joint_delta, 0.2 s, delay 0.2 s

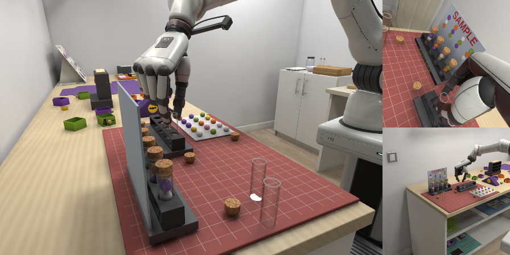R joints 24 32 73 16 64 -83, 741 -182 109, -1 -1 -100, 89 45 -2, 8, tips 22 45 176, 22 85 178, 9 64 89, -15 61 79, -31 60 72. Torso joints 427. Camera 1007 302 277, -52 -78 -35, -83 56 -2

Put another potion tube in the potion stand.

R500503510510487495492t501512497i502488496m500500500r500501500l501500500
